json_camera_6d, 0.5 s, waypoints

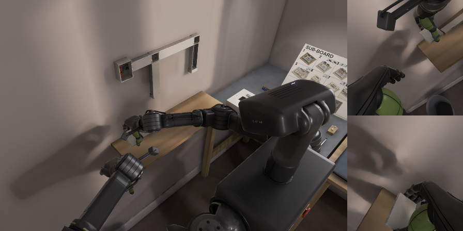R -176 90 1078, -12 65 75, -62 -64 45, 72, tips 14 4 125, 21 91 126, 4 91 125, -12 91 122, -27 88 109. L -183 228 890, -1 74 68, 67 51 -54, 96, tips 15 12 123, 21 -106 124, 4 -106 125, -13 -107 122, -28 -104 102. Base. Camera 1769, 1 -74 -68
{"right": {"position": [-0.176, 0.090, 1.078], "rotation": [-0.773, 0.417, -0.477, -0.623, -0.640, 0.450], "gripper": 0.072, "thumb": [0.014, 0.004, 0.125], "index": [0.021, 0.091, 0.126], "middle": [0.004, 0.091, 0.125], "ring": [-0.012, 0.091, 0.122], "little": [-0.027, 0.088, 0.109]}, "left": {"position": [-0.183, 0.228, 0.890], "rotation": [0.744, -0.445, 0.498, 0.668, 0.509, -0.544], "gripper": 0.096, "thumb": [0.015, 0.012, 0.123], "index": [0.021, -0.106, 0.124], "middle": [0.004, -0.106, 0.125], "ring": [-0.013, -0.107, 0.122], "little": [-0.028, -0.104, 0.102]}, "base": [0.000, 0.000, 0.000]}

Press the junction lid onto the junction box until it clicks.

{"right": {"position": [-0.166, 0.030, 1.030], "rotation": [-0.758, 0.427, -0.493, -0.549, -0.827, 0.126], "gripper": 0.057, "thumb": [0.016, 0.051, 0.115], "index": [0.021, 0.065, 0.125], "middle": [0.004, 0.075, 0.124], "ring": [-0.012, 0.084, 0.122], "little": [-0.027, 0.089, 0.109]}, "left": {"position": [-0.183, 0.228, 0.890], "rotation": [0.744, -0.445, 0.498, 0.668, 0.508, -0.544], "gripper": 0.096, "thumb": [0.015, 0.012, 0.123], "index": [0.021, -0.106, 0.124], "middle": [0.004, -0.106, 0.125], "ring": [-0.013, -0.107, 0.122], "little": [-0.028, -0.104, 0.102]}, "base": [0.000, 0.000, 0.000]}
